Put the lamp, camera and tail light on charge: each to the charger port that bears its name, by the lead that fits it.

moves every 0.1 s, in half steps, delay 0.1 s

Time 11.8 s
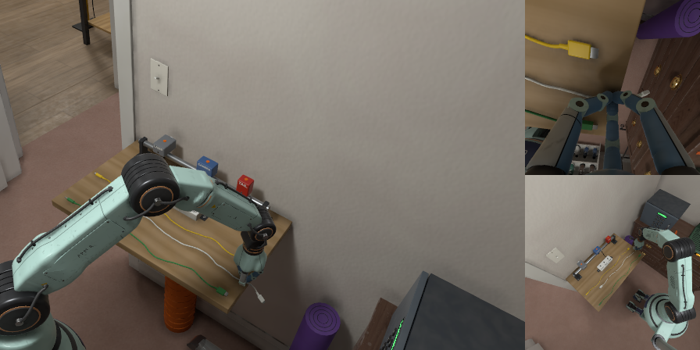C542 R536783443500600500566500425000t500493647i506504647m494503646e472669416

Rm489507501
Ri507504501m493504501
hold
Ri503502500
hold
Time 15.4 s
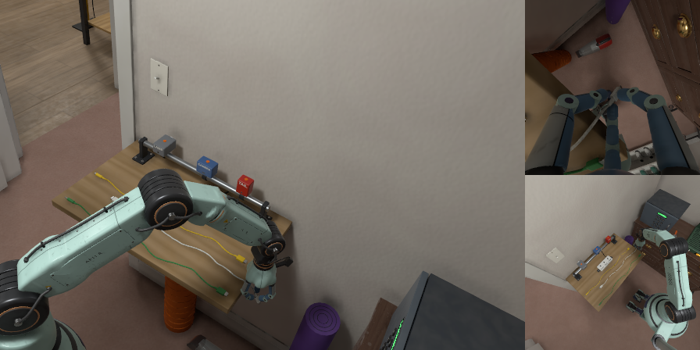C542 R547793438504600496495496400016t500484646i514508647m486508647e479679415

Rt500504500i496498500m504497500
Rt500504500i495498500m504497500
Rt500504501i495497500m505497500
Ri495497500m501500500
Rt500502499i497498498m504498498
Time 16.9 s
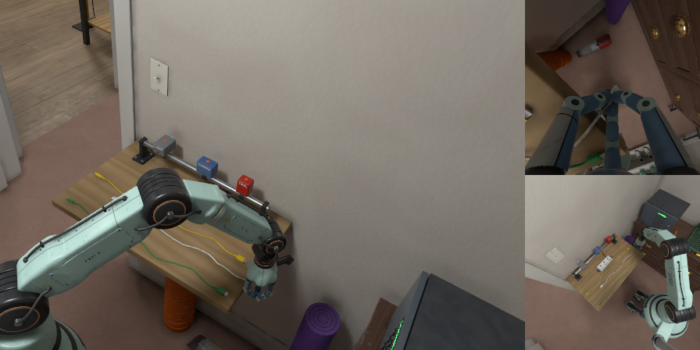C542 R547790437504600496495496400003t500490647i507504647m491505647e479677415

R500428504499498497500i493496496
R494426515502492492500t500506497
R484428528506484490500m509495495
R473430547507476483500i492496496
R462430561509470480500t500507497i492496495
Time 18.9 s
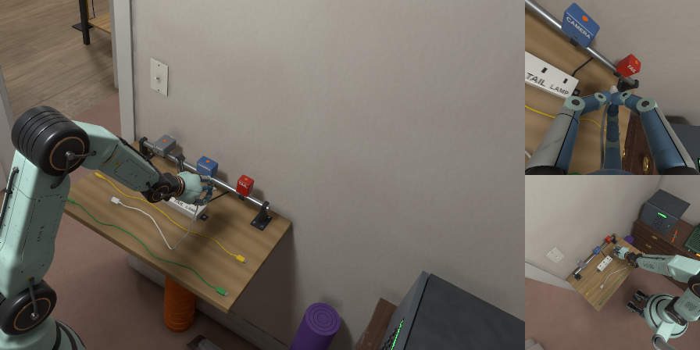C542 R498743493555556562583472451001t500490647i505503645m492505647e429642409

R448538546494470475500
R453552549494476483500
R458556547495480488500t500506497i496497498m508495495
R472548537497488494500t500505498i497498499m507496496
R484538528499494497500
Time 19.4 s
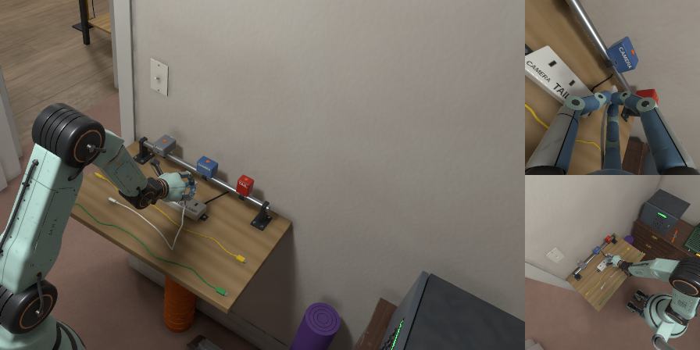C542 R485754506550550571585454473001t500490647i505503645m492505647e432648421

R493524517500496500500
R498514511i496498498m507495496
R500506504
hold
hold
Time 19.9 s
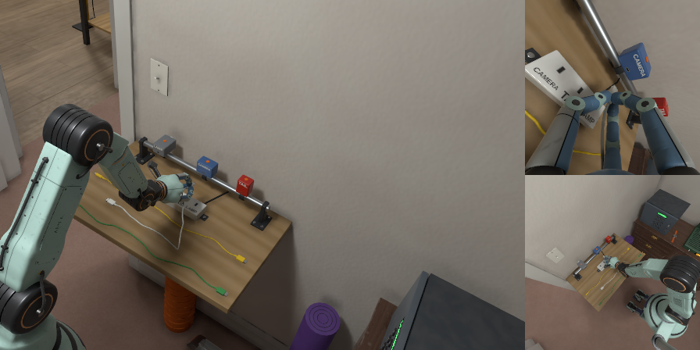C542 R484759509548550572585454475001t500490647i505503645m492505647e434652427

hold
R505502508506502497500
R509504517511506493500
R515508530520512486500
R520510537525514482500
R518508532521512484500
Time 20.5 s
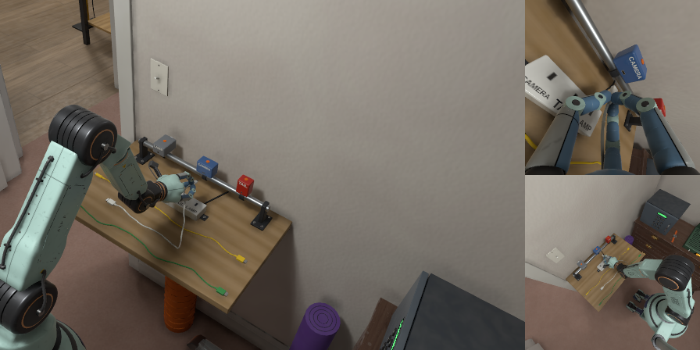C542 R486759513554541574581452467001t500490647i505503645m492505647e436656433

R514506520515508490500t500506497i495497497m509495495
R505502508508504495500i496498498m508495496
R501500503m507495496
R500500500501500498500t500505497
hold
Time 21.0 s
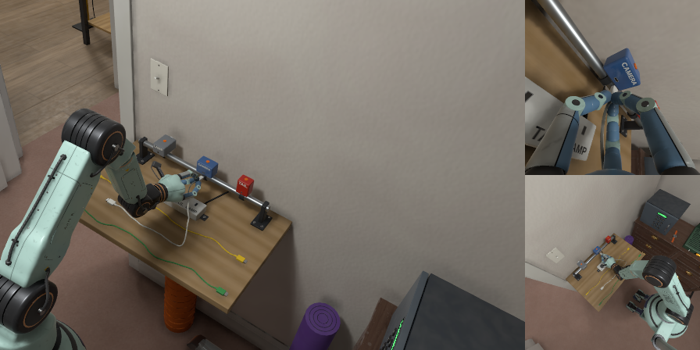C542 R489760518562528574575450456001t500490647i505503645m492505647e438663441

hold
R501496510
R502494517
R504498514
R503500506
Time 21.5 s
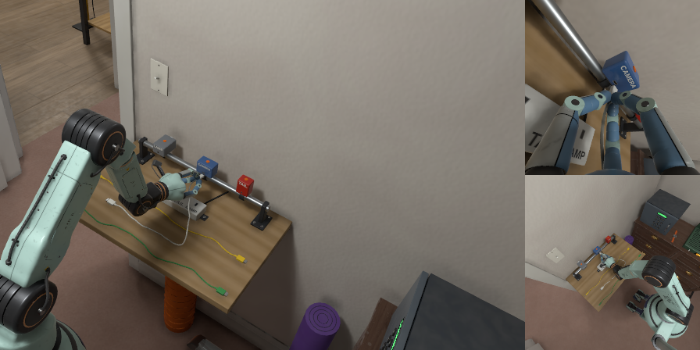C542 R489760520562527574574450456001t500490647i505503645m492505647e437664441

R505498508
R506500510t500507497i495497498m509495495
R507500511i495497498
R507500511i495497497m510494494
hold
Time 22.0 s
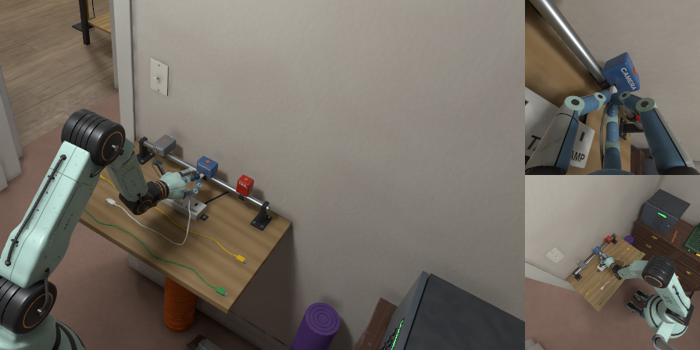C542 R489760520562527574575450456000t500490647i504502645m491505647e438664441

R506500513
hold
hold
R510500515
R511500516501500498500
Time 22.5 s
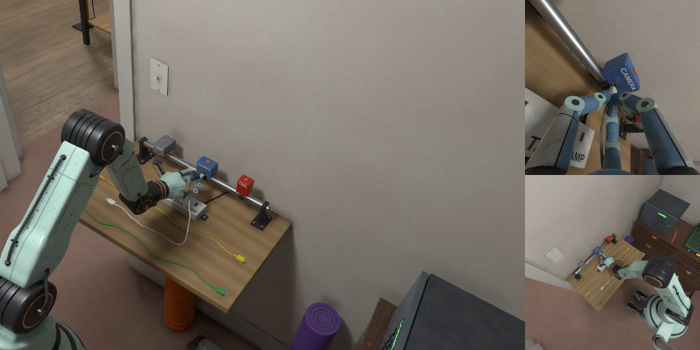C542 R489760520562528574575450456000t500490647i503502644m491505647e437664441

R512500519
hold
R511500520
hold
hold
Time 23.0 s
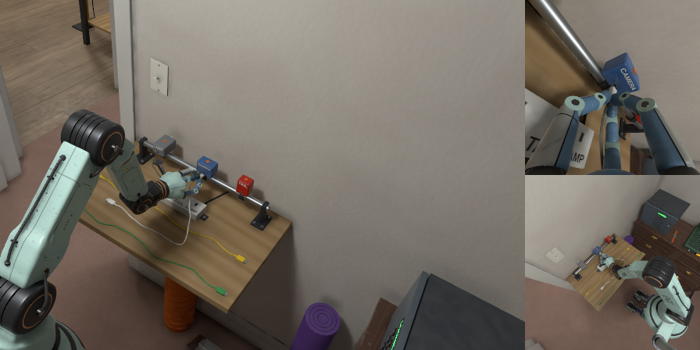C542 R489760520562527573574449456000t500490646i503502644m490505647e437664441

R506502510
R502500501
R502502501
hold
hold
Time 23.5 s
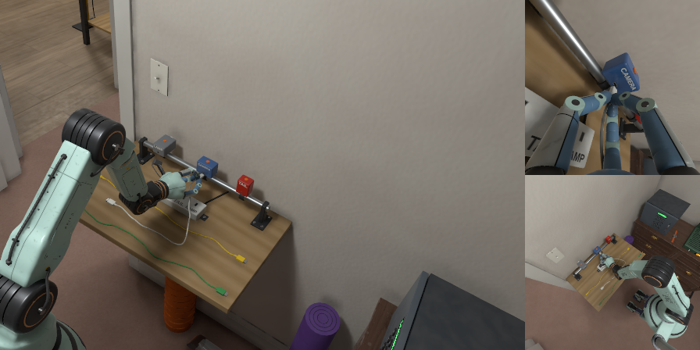C542 R489760520562527574574449456000t500490646i503503644m490505647e437664441

hold
hold
R504500505
hold
R502498504
R501500503
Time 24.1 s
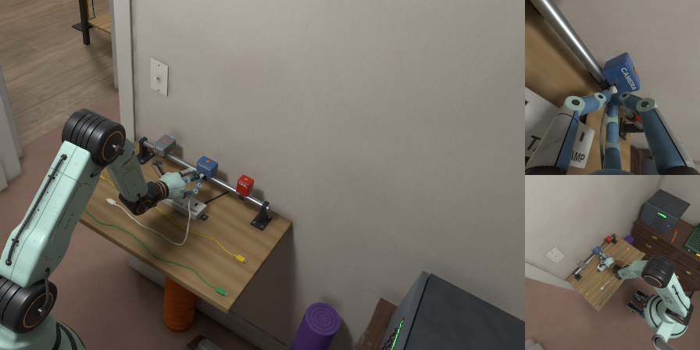C542 R489760520562527574574449456000t500490646i503502644m491505647e437664441

hold
R500500500
R500498500
R502498501
R502498504
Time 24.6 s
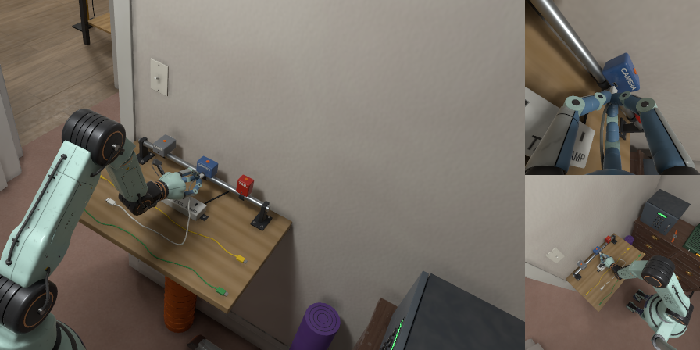C542 R489760520562527574574449456000t500490647i503502644m491505647e437664441

hold
hold
R504500505
hold
R502500504
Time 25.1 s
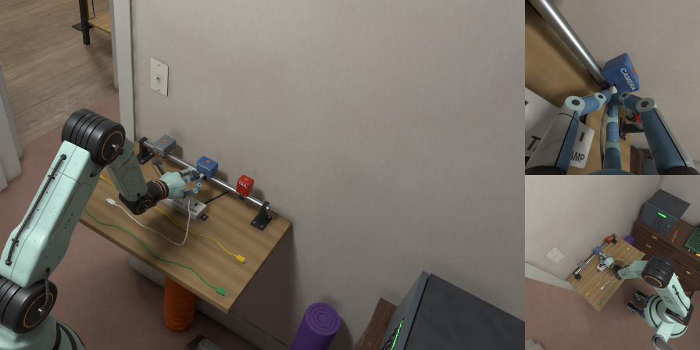C542 R489760520562527574574449456000t500490647i503502644m491505647e437664441

R502500501
R504502500
hold
R500502500
R501502503
